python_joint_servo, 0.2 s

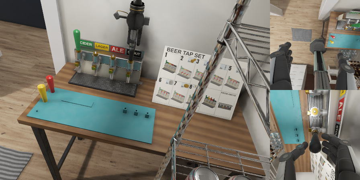R joints 102 36 -128 50 -72 26 102, 648 -456 279, -1 -1 -100, 100 5 -1, 39, tips 0 -29 145, 23 27 146, 0 28 146, -23 27 146. L joints 143 19 -128 93 -72 48 -115, 537 144 543, 0 0 -100, 0 -100 0, 126, tips 0 76 145, 23 -74 147, 0 -74 147, -23 -74 147. Torso joints 898. Base. Camera -111 -552 671, 75 5 -66, 17 -98 12
right.servo_j([1.778, 0.636, -2.230, 0.875, -1.262, 0.460, 1.773])
right.gripper.move(0.039)
right.move_thumb(0.000, -0.029, 0.145)
right.move_index(0.023, 0.027, 0.146)
right.move_middle(0.000, 0.028, 0.146)
right.move_ring(-0.023, 0.027, 0.146)
left.servo_j([2.497, 0.333, -2.231, 1.629, -1.257, 0.839, -2.008])
left.gripper.move(0.126)
left.move_thumb(0.000, 0.076, 0.145)
left.move_index(0.023, -0.074, 0.147)
left.move_middle(0.000, -0.074, 0.147)
left.move_ring(-0.023, -0.074, 0.147)
torso.move(0.898)
base.move(0.000, 0.000, 0.000)

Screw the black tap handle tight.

right.servo_j([1.809, 0.623, -2.320, 0.901, -1.204, 0.515, 1.362])
right.gripper.move(0.040)
